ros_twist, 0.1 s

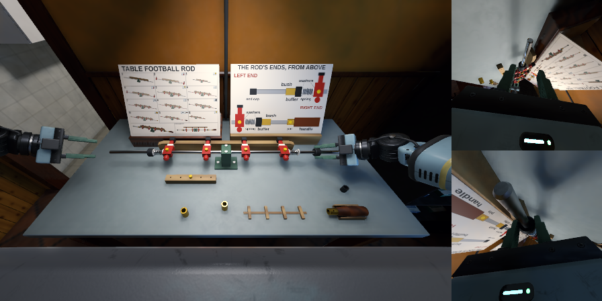R 537 -383 975, 44 70 -57, -80 0 -61, 31. L 493 484 1041, 42 -71 -57, 81 0 59, 44. Base. Head 0 46. Camera 111 0 1430, 69 0 -72, 0 -100 0

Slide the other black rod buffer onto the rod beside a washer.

right_twist: {linear: {x: 0.001, y: 0.166, z: 0.001}, angular: {x: 0.00, y: 0.00, z: 0.00}}
right_gripper: {position: 0.000}
left_twist: {linear: {x: 0.000, y: 0.000, z: 0.000}, angular: {x: 0.00, y: 0.00, z: 0.00}}
left_gripper: {position: 0.044}
cmd_vel: {linear: {x: 0.000, y: 0.000}, angular: {z: 0.00}}
head: {pan: 0.00, tilt: 0.00}
